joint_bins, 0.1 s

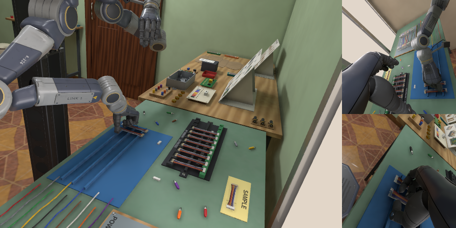R joints 93 54 -131 122 60 -50 -38, 262 -111 8, 1 2 -100, 24 97 2, 8, tips 18 30 106, 18 63 108, 7 43 74, -10 40 66, -22 39 60. L joints 41 67 -47 131 95 -85 4, 289 25 318, 5 -25 -97, -18 95 -26, 96, tips 15 12 123, 21 -106 124, 4 -106 125, -13 -107 122, -28 -104 102. Torso joints 583. Base. Camera 494 -889 490, -7 90 -44, 98 13 12

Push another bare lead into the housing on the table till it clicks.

128 128 128 128 128 128 128 4 129 129 128 128 128 128 128 128 128 128 128 128 128 128 128 128 128 128 128 128 128 128 255 128 128 128 128 128 128 128 128 128 128 128 128 128 128 128 128 128 128 128
